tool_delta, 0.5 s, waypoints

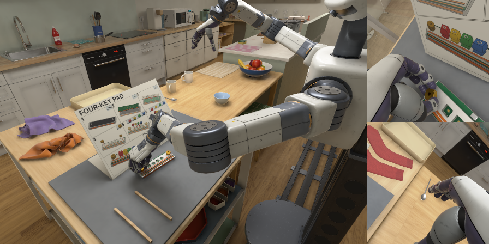R 93 232 1065, 0 100 0, -83 0 56, 96, tips 15 -12 123, 21 106 124, 4 106 125, -13 107 122, -28 104 102. L -182 589 607, 0 100 -1, 93 0 38, 11, tips 17 -35 123, 24 -61 124, 5 -61 124, -10 -40 63, -21 -39 57. Base. Camera 633, -1 53 85, 100 3 0

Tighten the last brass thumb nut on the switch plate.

R500500500500500500500 L498499500500500608489t499482494i498510498m500508498r500499495l500499496
